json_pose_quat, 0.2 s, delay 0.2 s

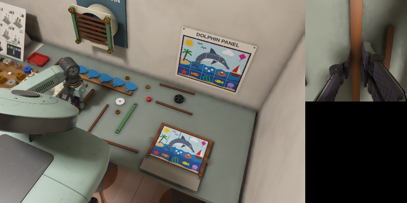R 547 219 39, 0 0 -100, 1 100 0, 16. Base. Camera -91 -403 1040, 61 23 -76, 39 -92 4
{"arm": {"position": [0.547, 0.219, 0.039], "rotation": [0.001, -0.004, -1.000, 0.000], "gripper": 0.016}, "base": [0.000, 0.000, 0.000]}

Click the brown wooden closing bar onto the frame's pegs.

{"arm": {"position": [0.548, 0.134, 0.070], "rotation": [-0.001, 0.116, -0.993, -0.001], "gripper": 0.012}}
